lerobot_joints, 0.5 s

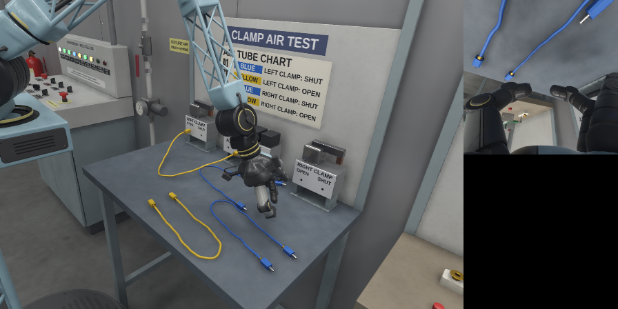R joints 30 46 -16 115 -36 -8 -34, 557 -496 80, 27 -36 -89, 85 53 4, 32, tips 0 -29 158, 30 122 159, 0 27 160, -30 125 157. Torso joints 630. Camera -48 -886 577, 66 62 -43, 70 -71 5
{"j1.pos": 30.2, "j2.pos": 45.8, "j3.pos": -15.6, "j4.pos": 115.4, "j5.pos": -35.7, "j6.pos": -7.6, "j7.pos": -33.9, "grip.pos": 21, "thumb_x.pos": 0.0, "thumb_y.pos": -28.6, "thumb_z.pos": 157.6, "index_x.pos": 30.3, "index_y.pos": 122.0, "index_z.pos": 159.4, "middle_x.pos": 0.0, "middle_y.pos": 26.7, "middle_z.pos": 160.1, "ring_x.pos": -30.3, "ring_y.pos": 124.7, "ring_z.pos": 156.9, "t1.pos": 630.1}

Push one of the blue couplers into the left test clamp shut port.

{"j1.pos": 32.5, "j2.pos": 50.4, "j3.pos": -19.2, "j4.pos": 109.9, "j5.pos": -29.1, "j6.pos": -4.4, "j7.pos": -28.3, "grip.pos": 21, "thumb_x.pos": 0.0, "thumb_y.pos": -28.2, "thumb_z.pos": 157.5, "index_x.pos": 30.3, "index_y.pos": 125.6, "index_z.pos": 156.0, "middle_x.pos": 0.0, "middle_y.pos": 26.3, "middle_z.pos": 160.0, "ring_x.pos": -30.3, "ring_y.pos": 124.2, "ring_z.pos": 157.0, "t1.pos": 630.2}
